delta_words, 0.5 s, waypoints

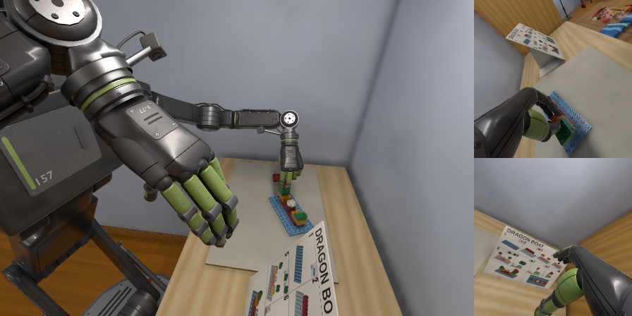R -64 211 217, 0 100 0, 91 0 -41, 96, tips 15 -12 123, 21 106 124, 4 106 125, -13 107 122, -28 104 102. L 165 537 675, 0 100 -1, 4 1 100, 7, tips 14 -36 124, 24 -56 125, 6 -59 124, -11 -43 56, -22 -42 50. Base. Camera 648, -1 54 84, 100 1 0

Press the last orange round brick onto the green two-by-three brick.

R right 1 tipaway 0 L right 1 up 24 away 6 ccw 1 tipleft 1 open 37t500519500i499479500m500483500r500501503l500501503 B500500500
